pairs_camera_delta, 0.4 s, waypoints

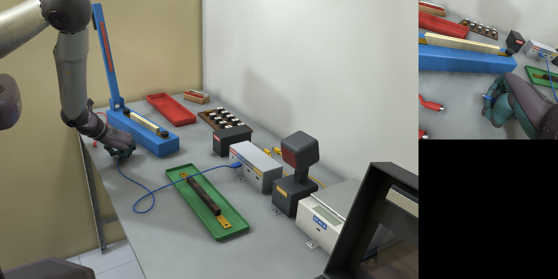R -290 54 1172, -6 72 69, 98 -9 19, 0, tips 18 35 106, 19 53 109, 7 45 63, -10 43 55, -22 42 50. Base. Camera 583, 0 -89 -46

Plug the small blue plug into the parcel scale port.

position x=+0 y=+5 z=+3 thumb thumb_x=+1 thumb_y=+13 thumb_z=-8 index index_x=+3 index_y=-13 index_z=-9 middle middle_x=+0 middle_y=-1 middle_z=+0 ring ring_x=+0 ring_y=+0 ring_z=+0 little little_x=+1 little_y=-1 little_z=+0 | base forward=+0 left=+0 turn_left=+0.0
